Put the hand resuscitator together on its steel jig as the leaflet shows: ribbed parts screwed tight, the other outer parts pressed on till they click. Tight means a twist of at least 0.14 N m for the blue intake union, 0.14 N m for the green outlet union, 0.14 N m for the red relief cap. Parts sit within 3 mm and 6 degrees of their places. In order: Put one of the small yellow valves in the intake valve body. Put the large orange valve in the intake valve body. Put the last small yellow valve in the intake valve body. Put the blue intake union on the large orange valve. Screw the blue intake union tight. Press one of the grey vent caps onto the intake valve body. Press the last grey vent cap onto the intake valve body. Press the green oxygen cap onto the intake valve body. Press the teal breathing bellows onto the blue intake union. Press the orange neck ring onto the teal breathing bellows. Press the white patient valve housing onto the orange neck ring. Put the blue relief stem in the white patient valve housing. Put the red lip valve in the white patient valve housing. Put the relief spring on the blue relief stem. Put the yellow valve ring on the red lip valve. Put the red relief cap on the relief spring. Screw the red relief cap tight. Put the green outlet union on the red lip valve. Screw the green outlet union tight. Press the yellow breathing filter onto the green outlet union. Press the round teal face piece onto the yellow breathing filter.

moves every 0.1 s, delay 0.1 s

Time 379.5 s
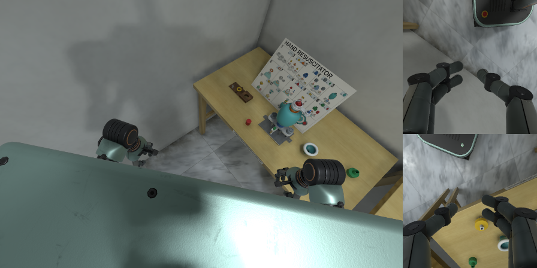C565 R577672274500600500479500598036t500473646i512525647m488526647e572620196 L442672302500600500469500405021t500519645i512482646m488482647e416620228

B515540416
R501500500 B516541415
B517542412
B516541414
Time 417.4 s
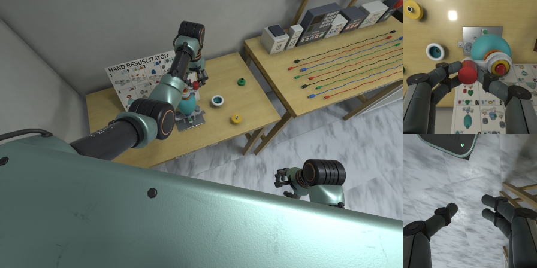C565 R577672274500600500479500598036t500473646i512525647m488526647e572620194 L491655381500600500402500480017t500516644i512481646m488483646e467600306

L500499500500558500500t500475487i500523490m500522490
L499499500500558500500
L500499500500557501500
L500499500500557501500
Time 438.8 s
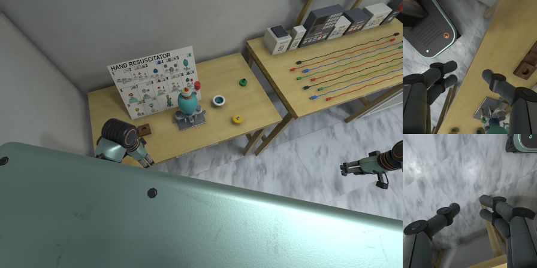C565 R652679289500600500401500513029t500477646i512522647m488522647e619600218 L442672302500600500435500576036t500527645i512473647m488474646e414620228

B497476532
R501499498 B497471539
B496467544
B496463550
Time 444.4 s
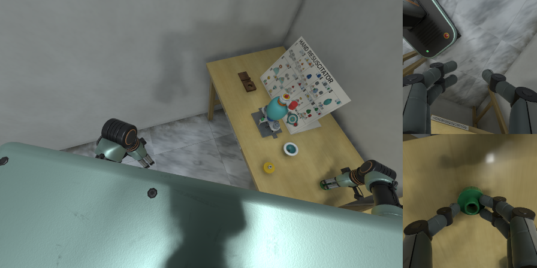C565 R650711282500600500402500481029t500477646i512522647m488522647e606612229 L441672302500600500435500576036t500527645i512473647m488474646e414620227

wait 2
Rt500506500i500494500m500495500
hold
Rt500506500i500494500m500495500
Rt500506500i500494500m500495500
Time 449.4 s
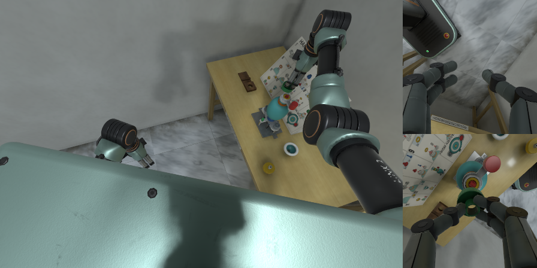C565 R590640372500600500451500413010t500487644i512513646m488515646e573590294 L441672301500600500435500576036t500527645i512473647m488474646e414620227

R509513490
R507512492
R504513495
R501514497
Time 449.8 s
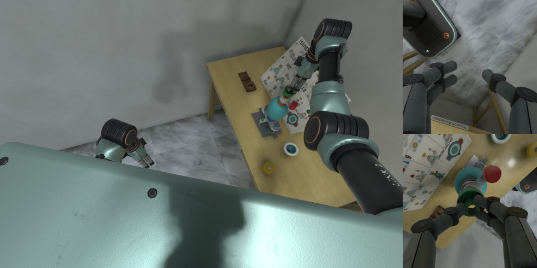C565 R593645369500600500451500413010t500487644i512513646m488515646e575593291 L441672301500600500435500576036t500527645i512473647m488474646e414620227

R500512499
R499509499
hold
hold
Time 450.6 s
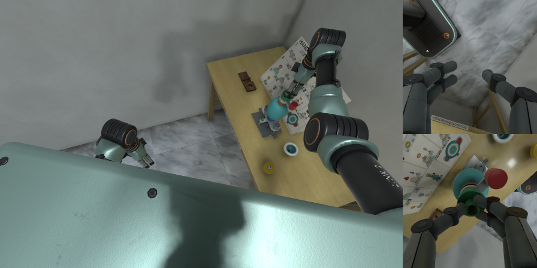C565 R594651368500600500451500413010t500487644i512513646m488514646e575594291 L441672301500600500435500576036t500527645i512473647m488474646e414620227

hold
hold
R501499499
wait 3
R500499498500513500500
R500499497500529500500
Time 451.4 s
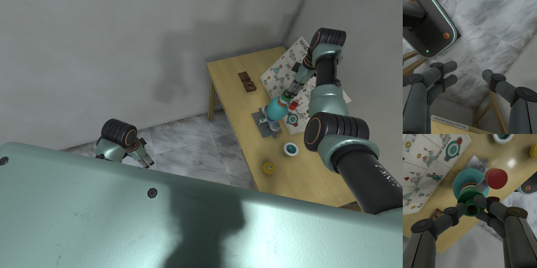C565 R594651368500600500451500413010t500487644i512513646m488514646e575593291 L441672301500600500435500576036t500527645i512473647m488474646e414620227

R500499497501543500500
R500500497501552500500
R500500497500555500500
R499500497500557500500
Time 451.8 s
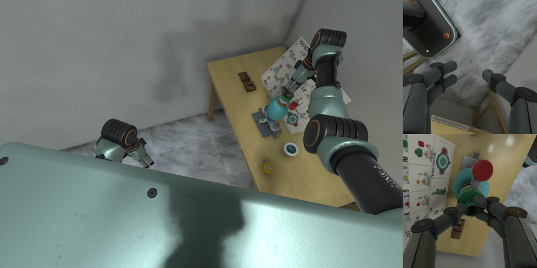C565 R594651368500600501412500453010t500487644i512513646m488515646e575595290 L441672301500600500435500576036t500527645i512473647m488474646e414620227

R498499498500558500500
R498499498500557500500
R498500498500556500500
R498500498500557500500
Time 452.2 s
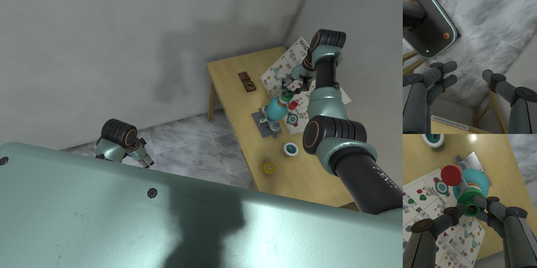C565 R594651367500600501406500533010t500487644i512513646m488514646e575595290 L441672301500600500435500576036t500527645i512473647m488474646e414620227

R498499499500557500500
R498500499500558500500
R499500500500557500500
R499500499500556500500
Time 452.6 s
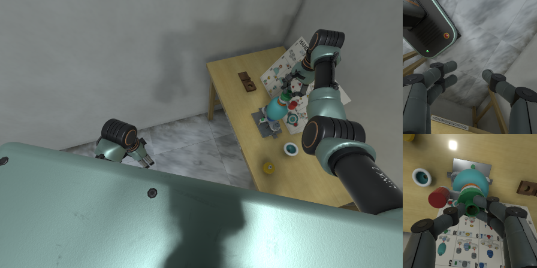C565 R593652368500600500461500592010t500487644i512513646m488515646e574595290 L441672301500600500435500576036t500527645i512473647m488474646e414620227

R499499500500556500500
R499499500500557500500
R499500501500558500500
R499500500500556501500
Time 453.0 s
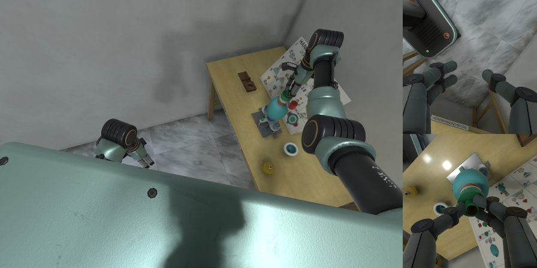C565 R593652368501600500542500591010t500487644i512513646m488514646e574595290 L441672301500600500435500576036t500527645i512473647m488474646e414620227

R500499500500557501500
R501500500500558500500
R501499501500558500500
R500499500500558500500
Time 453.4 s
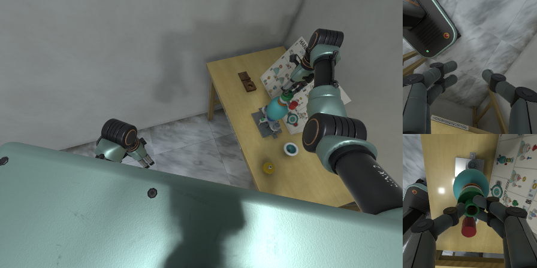C565 R593652368500600500595500531010t500487644i512513646m488515646e574594291 L441672302500600500435500576036t500527645i512473647m488474646e414620227

R501499500500556500500
R501499500500556500500
R502499499500557500500
R502499499501557500500
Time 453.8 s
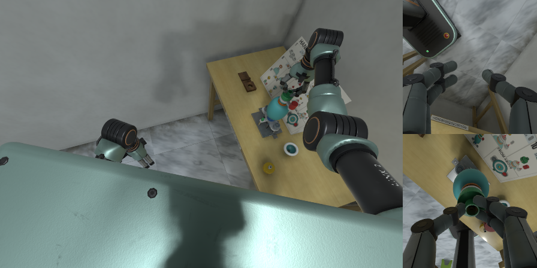C565 R593652369500600500587500451010t500487644i512513646m488515646e574593291 L441672301500600500435500576036t500527645i512473647m488474646e414620227

R501499498501557500500
R501499498500555500500
R501499498500541501500
R501499499500525500500
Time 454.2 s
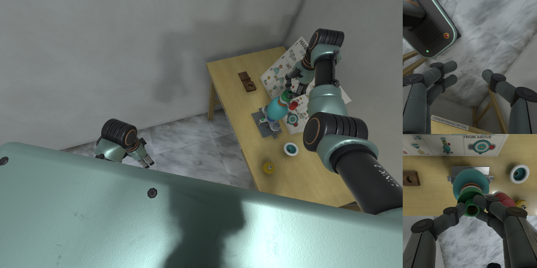C565 R594652369500600500524500403010t500487644i512513646m488515646e575593291 L441672301500600500435500576036t500527645i512473647m488474646e414620227

R500499499500511500500
hold
hold
R500499498501500500500
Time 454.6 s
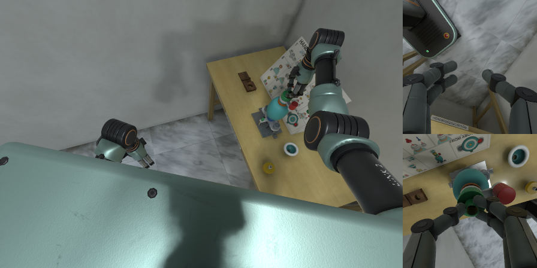C565 R594652369500600500501500400010t500487644i512513646m488515646e575593291 L441672301500600500435500576036t500527645i512473647m488474646e414620227

hold
hold
Rt500519491i500483493m500482493
R500498499500499500500t500507498i500494498m500494498
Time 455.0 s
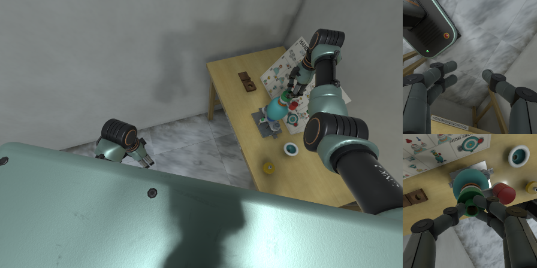C565 R594652369500600500501500400010t500487644i512513646m488515646e575594291 L441672301500600500435500576036t500527645i512473647m488474646e414620227

R500498499500493500500t500499500i500501500m500501500
R500499499500483500500t500498500i500502500m500502500
R499499499500466500500t500498499i500503500m500503500
R499499499500451500500t500497499i500503500m500504500
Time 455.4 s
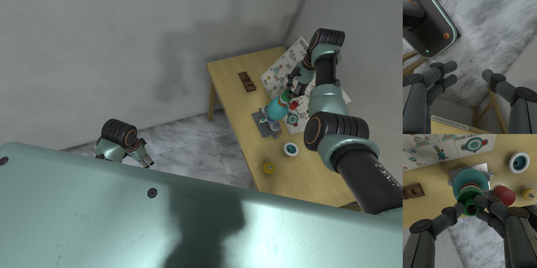C565 R594652369500600500519500402015t500484645i512515647m488516646e575593291 L441672301500600500435500576036t500527645i512473647m488474646e414620227

R498499499500445500500t500495500i500506500m500506500
R498499499501443500500i500505500
R498499499501442500500i500503500m500502501
R499499498500443500500
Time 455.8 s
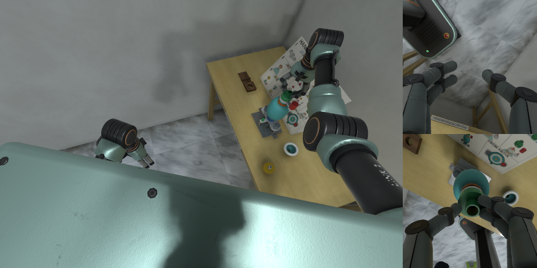C565 R593652369500600500583500444025t500479645i512521647m488522646e574593291 L441672301500600500435500576036t500527645i512473647m488474646e414620227

R499499498500442500500m500499500
R499499498500442500500
R499499497500443500500
R499499497500443500500
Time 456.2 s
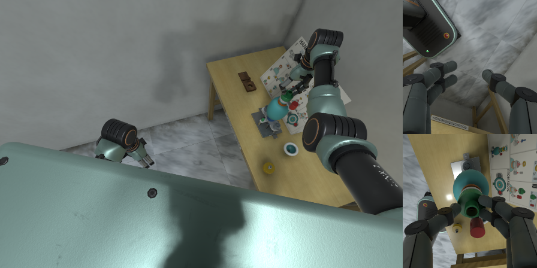C565 R593652369500600500597500525026t500478645i512521647m488521647e574594291 L441672301500600500435500576036t500527645i512473647m488474646e414620227

R500499497500443500500
R500499497500443500500
R501499497500442500500
R501499497500443500500
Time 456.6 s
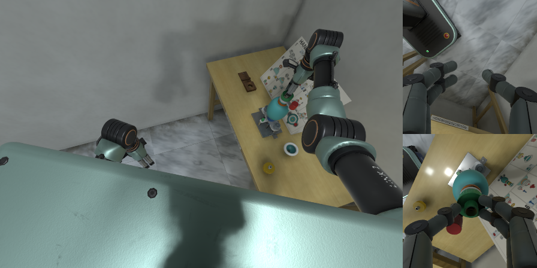C565 R593652368500600500547500588026t500478645i512521647m488521646e574595290 L441672301500600500435500576036t500527645i512473647m488474646e414620227

R501499497500444500500
R501499498500444500500
R501499498500444500500
R501499499500447500500
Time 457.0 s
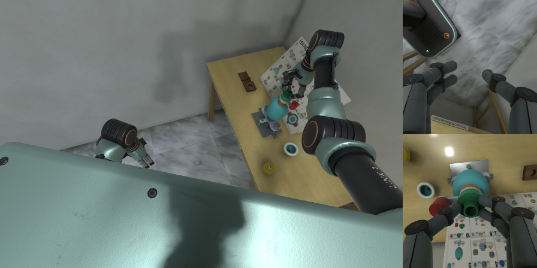C565 R593652367500600500467500594026t500478645i512521647m488521646e574595290 L441672301500600500435500576036t500527645i512473647m488474646e414620227

R501499498500466500500
R501498499500487500500
R500499498500498500500
hold
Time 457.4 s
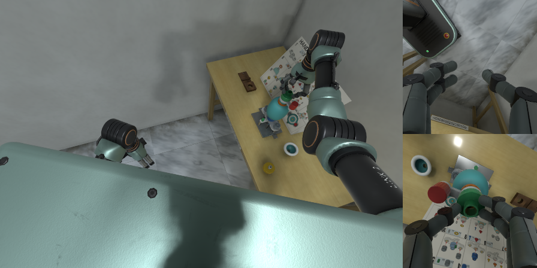C565 R593652367500600500432500573026t500478645i512521647m488521646e575595290 L441672301500600500435500576036t500527645i512473647m488474646e414620227

hold
Rt500503500i500496500m500496500
Rt500504500i500495500
Rt500504500i500495500m500495500
Rt500504500i500495500m500495500
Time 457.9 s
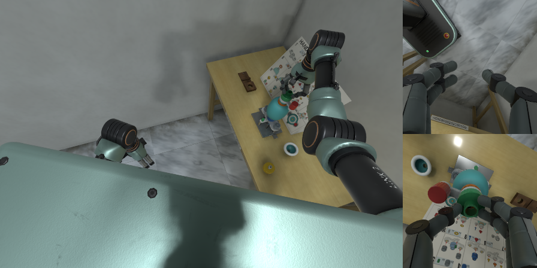C565 R593652367500600500432500574021t500481645i512518647m488519646e575595290 L441672301500600500435500576036t500527645i512473647m488474646e414620227

Rt500504500i500495500m500495500
Rt500499500i500495500m500501500
R500499499i500495500m500501500
Rt500501500i500499500m500498500
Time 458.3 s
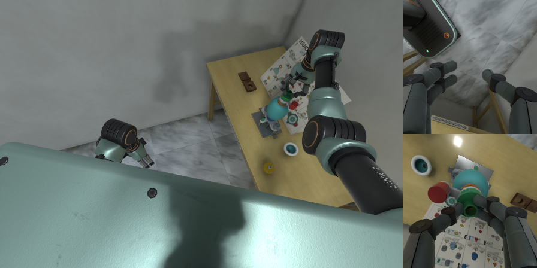C565 R593652367500600500432500574015t500483646i512513647m488516647e575595290 L441672301500600500435500576036t500527645i512473647m488474646e414620227

Rt500512496i500493497m500490497
Rt500520492i500488494m500485494
R500499499500502500500t500516493i500490495m500488495
R500499499500513500500t500517492i500489495m500485494
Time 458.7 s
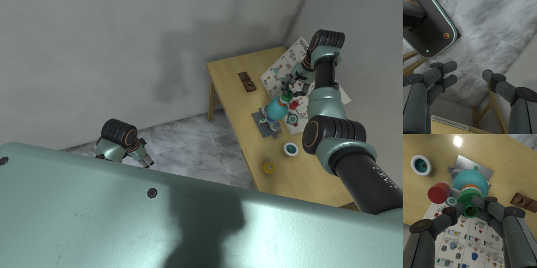C565 R593652367500600500432500574011t500485645i512510646m488516647e575595290 L441672301500600500435500576036t500527645i512473647m488474646e414620227

R499498499500527500500t500519491i500488495m500482493
R498499499500542500500
R498499499500551500500t500519491
R499499499500556500500i500490495m500481492
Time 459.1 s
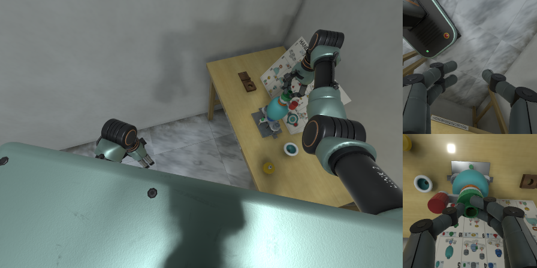C565 R593652368500600500472500596010t500485645i512508645m488516647e574595290 L441672301500600500435500576036t500527645i512473647m488474646e414620227

R499499499500558500500
R499498500500558500500
R499498500500557500500t500522489i500488495m500479491
R500499500500558500500
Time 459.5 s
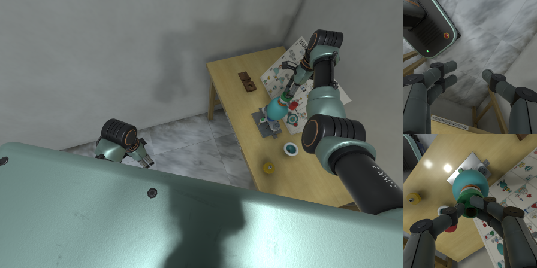C565 R592652368500600500551500586010t500485645i512508645m488516647e574595290 L441672301500600500435500576036t500527645i512473647m488474646e414620227

R500499500500558500500
R500498500500556500500t500524487i500486493m500477489
R501498500500557500500
R501499500501556500500
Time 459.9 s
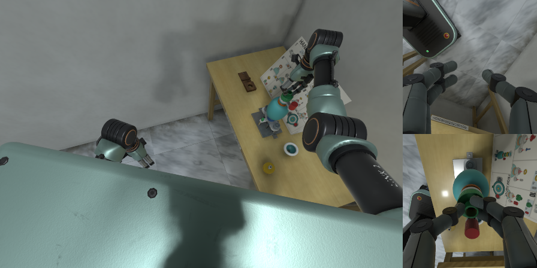C565 R593652368500600500598500520009t500486645i512508645m488516647e574594291 L441672301500600500435500576036t500527645i512473647m488474646e414620227

R501498500501558500500
R501498499500558500500
R501498499500556500500t500525487m500475489
R501499499500556500500t500526486i500485493m500474488
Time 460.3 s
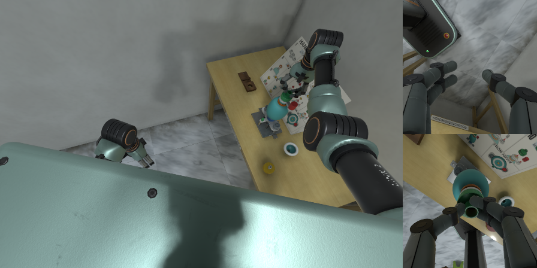C565 R593652369500600500581500441009t500486644i512508645m488516647e574593291 L441672301500600500435500576036t500527645i512473647m488474646e414620227

R501499498500557500500
R501498498500552500500
R501499498500543500500
R500499498501526500500
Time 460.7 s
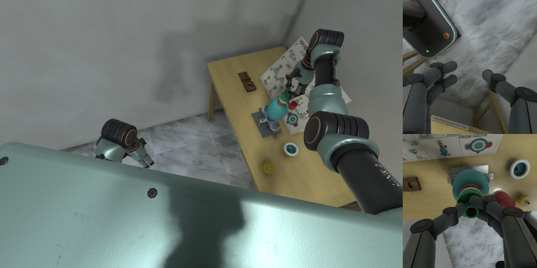C565 R594652369500600500516500401009t500486644i512508645m488516647e575593291 L441672301500600500435500576036t500527645i512473647m488474646e414620227

R500498498501510500500
R500498498500502500500
hold
hold
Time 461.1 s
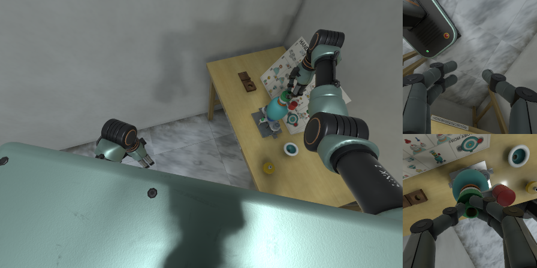C565 R594652368500600500501500400009t500486644i512508645m488516647e575593291 L441672301500600500435500576036t500527645i512473647m488474646e414620227

hold
R499498499
hold
R499497499
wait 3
Rt500514494i500493497m500486495
R499497499500499500500t500501500i500499500m500499500
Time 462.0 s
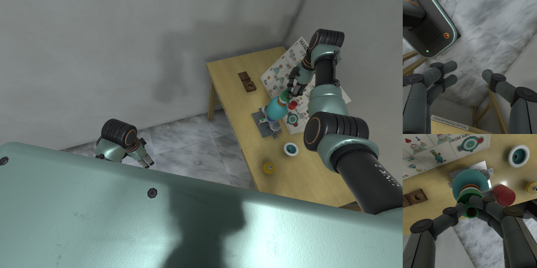C565 R594652369500600500501500400009t500486644i512507645m488516647e575593291 L441672301500600500435500576036t500527645i512473647m488474646e414620227

R499497499500492500500t500499500i500501500m500501500
R499497499501482500500t500498500i500502500m500502500
R499498499501467500500t500497499i500503499m500503499
R499499499500452500500t500495499i500509499m500505499
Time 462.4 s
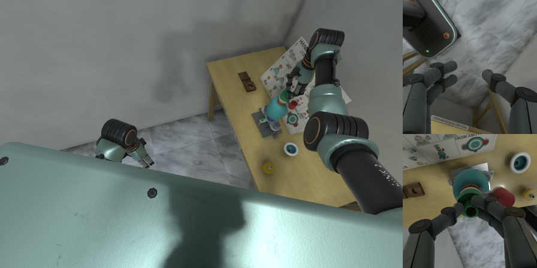C565 R593652369500600500520500402015t500483645i512510646m488518647e575593291 L441672301500600500435500576036t500527645i512473647m488474646e414620227

R498499499500446500500t500494500i500511500
R498499498500442500500t500497501i500511501m500502500
R498500498500443500500i500505501
R499500498500443500500i500501501m500499500
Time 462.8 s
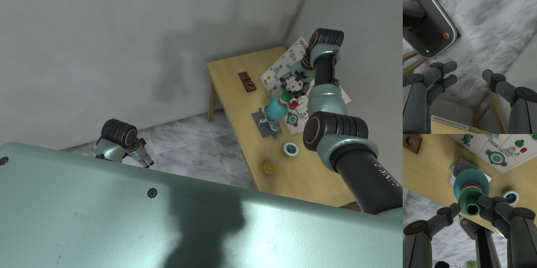C565 R593652369500600500584500445027t500478645i512522646m488522646e575593291 L441672301500600500435500576036t500527645i512473647m488474646e414620227

R499499498500443500500
R499499497500443500500
R499499497501444500500
R499499497501444500500
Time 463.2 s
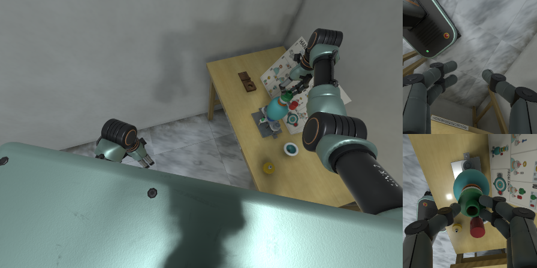C565 R592652368500600500597500525027t500478646i512522647m488521646e574594291 L441672301500600500435500576036t500527645i512473647m488474646e414620227

R500499497500444500500
R500499497500443500500
R501499497500442500500
R501499497500443500500
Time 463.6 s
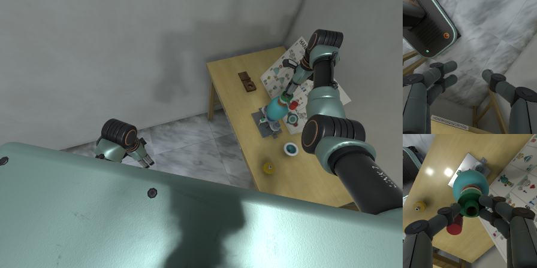C565 R592652368500600500547500588027t500478646i512521647m488521646e574595290 L441672301500600500435500576036t500527645i512473647m488474646e414620227

R501499498500443500500
R501499498500443500500
R501499498500442500500
R501499498500446500500
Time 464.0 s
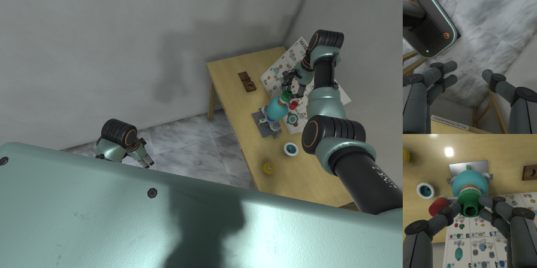C565 R593652368500600500466500594027t500478646i512521647m488521646e574595290 L441672301500600500435500576036t500527645i512473647m488474646e414620227

R501499498500466500500
R501499499500486500500
R500499499
hold
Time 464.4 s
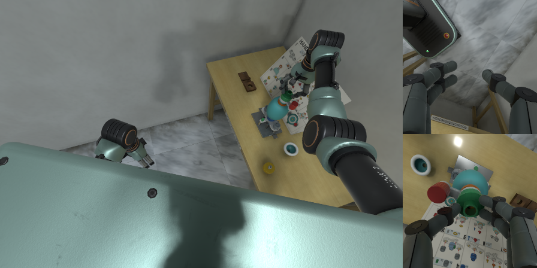C565 R593652367500600500431500572027t500478646i512521647m488521646e575595290 L441672301500600500435500576036t500527645i512473647m488474646e414620227

hold
hold
hold
R501499498
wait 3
Rt500505500i500495500m500496500
hold
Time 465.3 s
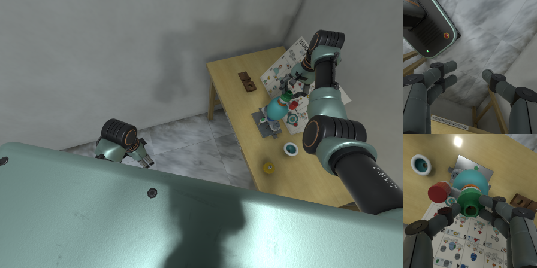C565 R593652367500600500431500573027t500478646i512521647m488521646e575595290 L441672301500600500435500576036t500527645i512473647m488474646e414620227

Rt500505500i500495500m500496500
Rt500505500i500495500m500496500
Rt500505500i500495500m500496500
Rt500500499i500495500m500501500
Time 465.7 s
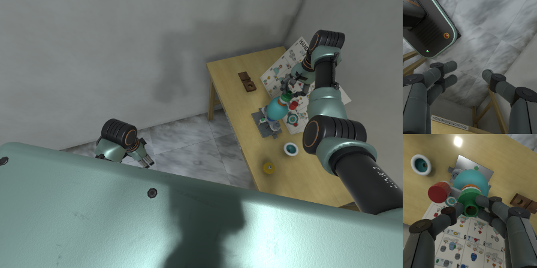C565 R593652367500600500431500573017t500483646i512516647m488517646e575595290 L441672301500600500435500576036t500527645i512473647m488474646e414620227

Ri500495500
Rt500508497i500496498m500495498
Rt500519493i500488495m500486496
Rt500520492i500488494m500485495
